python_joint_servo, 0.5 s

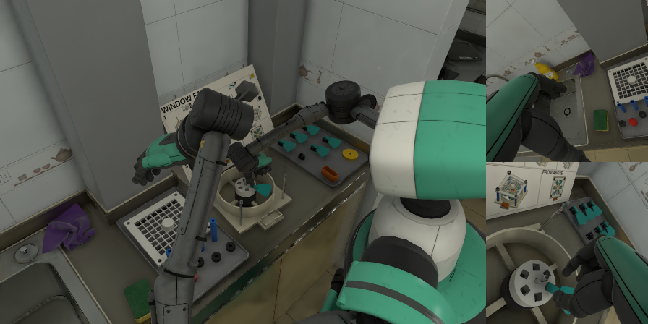R joints 90 38 -99 98 62 -112 141, 481 -228 873, -7 -6 -100, 12 -99 5, 12, tips 15 28 124, 15 66 126, 7 44 74, -10 40 66, -21 39 60. L joints 107 49 -50 114 81 -114 57, 424 173 1247, 0 0 -100, -100 0 0, 96, tips 15 12 123, 21 -106 124, 4 -106 125, -13 -107 122, -28 -104 102. Torso joints 252. Base. Camera 110 507 1719, 36 -64 -69, -87 -49 1
right.servo_j([1.572, 0.671, -1.736, 1.718, 1.089, -1.961, 2.462])
right.gripper.move(0.012)
right.move_thumb(0.015, 0.028, 0.124)
right.move_index(0.015, 0.066, 0.126)
right.move_middle(0.007, 0.044, 0.074)
right.move_ring(-0.010, 0.040, 0.066)
right.move_little(-0.021, 0.039, 0.060)
left.servo_j([1.864, 0.851, -0.878, 1.992, 1.411, -1.985, 1.002])
left.gripper.move(0.096)
left.move_thumb(0.015, 0.012, 0.123)
left.move_index(0.021, -0.106, 0.124)
left.move_middle(0.004, -0.106, 0.125)
left.move_ring(-0.013, -0.107, 0.122)
left.move_little(-0.028, -0.104, 0.102)
torso.move(0.252)
base.move(0.000, 0.000, 0.000)

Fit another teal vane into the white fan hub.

right.servo_j([1.711, 0.863, -1.854, 1.637, 1.142, -1.832, 2.365])
right.gripper.move(0.013)
right.move_thumb(0.015, 0.027, 0.124)
right.move_middle(0.006, 0.043, 0.074)
left.servo_j([1.863, 0.852, -0.878, 1.992, 1.411, -1.984, 1.001])
